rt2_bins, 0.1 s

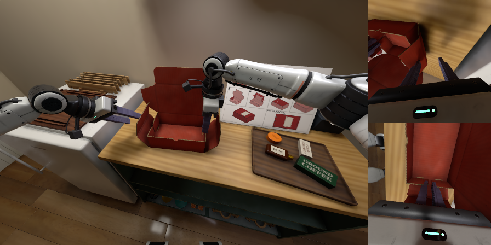R 520 -92 77, 1 0 -100, 99 -14 1, 14. L 552 223 102, 53 -45 -72, 11 88 -47, 60. Base. Head 0 43. Camera 151 0 459, 73 0 -69, 0 -100 0

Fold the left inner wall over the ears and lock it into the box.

0 128 128 128 128 128 128 223 126 114 125 122 128 128 135 128 128 128 128 128
